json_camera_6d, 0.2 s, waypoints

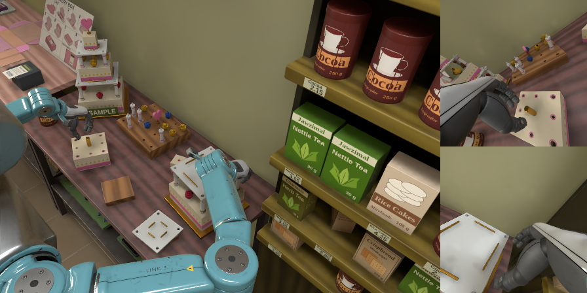R 24 107 1083, -20 56 81, 81 -37 45, 78, tips 15 0 124, 21 93 125, 4 93 125. L -486 -51 1334, -4 73 68, -43 61 -67, 33, tips 16 -23 125, 23 -70 125, 6 -71 125. Base. Camera 1007, 3 -73 -68
{"right": {"position": [0.024, 0.107, 1.083], "rotation": [-0.548, -0.745, 0.379, 0.813, -0.369, 0.450], "gripper": 0.078, "thumb": [0.015, 0.000, 0.124], "index": [0.021, 0.093, 0.125], "middle": [0.004, 0.093, 0.125]}, "left": {"position": [-0.486, -0.051, 1.334], "rotation": [0.903, 0.318, -0.290, -0.429, 0.607, -0.669], "gripper": 0.033, "thumb": [0.016, -0.023, 0.125], "index": [0.023, -0.070, 0.125], "middle": [0.006, -0.071, 0.125]}, "base": [0.000, 0.000, 0.000]}

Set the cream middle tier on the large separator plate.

{"right": {"position": [0.025, 0.106, 1.082], "rotation": [-0.552, -0.746, 0.372, 0.811, -0.379, 0.445], "gripper": 0.077, "thumb": [0.015, 0.000, 0.124], "index": [0.021, 0.093, 0.125], "middle": [0.004, 0.092, 0.125]}, "left": {"position": [-0.484, -0.052, 1.330], "rotation": [0.909, 0.307, -0.283, -0.417, 0.612, -0.672], "gripper": 0.032, "thumb": [0.015, -0.023, 0.125], "index": [0.023, -0.071, 0.125], "middle": [0.006, -0.071, 0.125]}, "base": [0.000, 0.000, 0.000]}
